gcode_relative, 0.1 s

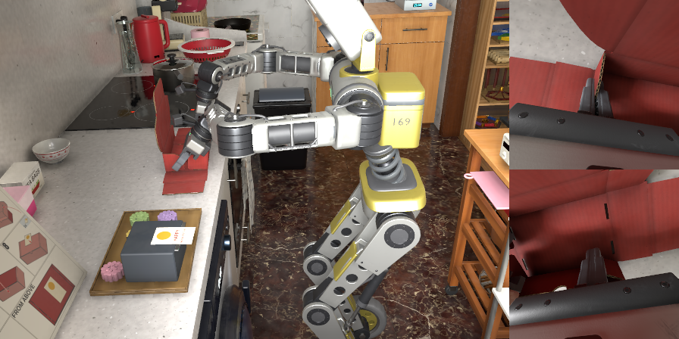R 520 -107 49, 26 3 -96, 15 -99 1, 0. L 558 54 23, 64 7 -77, 11 -99 1, 2. Base. Camera 174 1309 684, 11 -88 -47, -99 -10 -5

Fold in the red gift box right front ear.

T1 G91 G1 X-2.9 Y-0.2 Z2.1 A0.0 B-0.7 C-0.1 S0.0
T2 G91 G1 X0.0 Y0.0 Z0.0 A0.0 B0.0 C0.0 S0.0
